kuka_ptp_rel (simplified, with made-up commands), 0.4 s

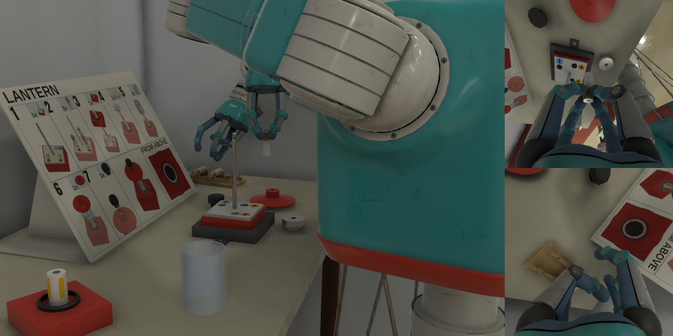R joints 56 30 -16 64 67 -92 1, 613 -205 82, 14 52 -85, 90 29 32, 6, tips 0 23 85, 20 0 124, 0 43 123, -20 0 123. L joints 109 3 -79 60 -70 99 -24, 394 -90 170, -13 18 -98, -22 -96 -15, 10, tips 0 12 123, 13 0 123, 0 -12 123, -11 0 123. Torso joints 390. Base. Camera -202 749 357, 58 -78 -24, -80 -60 0

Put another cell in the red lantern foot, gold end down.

R: PTP_REL {A1 -0.06, A2 -0.37, A3 -0.10, A4 0.35, A5 -0.02, A6 0.23, A7 0.06}
R: GRIP(6.1)
L: PTP_REL {A1 0.55, A2 -1.93, A3 0.17, A4 -2.50, A5 -0.08, A6 0.34, A7 -1.67}
L: GRIP(0.0)
L: SET_middle({middle_x 0.0, middle_y -0.9, middle_z 0.0})
L: SET_ring({ring_x -0.9, ring_y 0.0, ring_z 0.8})
SET_base({forward 3.1, left 2.1, turn_left -2.03})
